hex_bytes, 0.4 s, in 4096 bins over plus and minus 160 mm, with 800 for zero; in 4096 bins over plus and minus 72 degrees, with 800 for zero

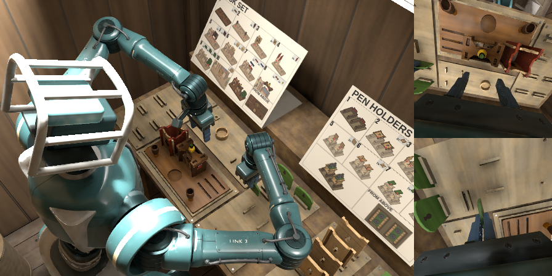R 136 1119 662, 0 100 1, -81 0 -59, 5. L -27 1037 805, 7 100 4, -59 0 81, 60. Base. Camera 1191, 0 80 60, 100 1 0

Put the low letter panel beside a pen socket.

555B777D3800800800FF4446929ABF7F585C7FF6EC800800800
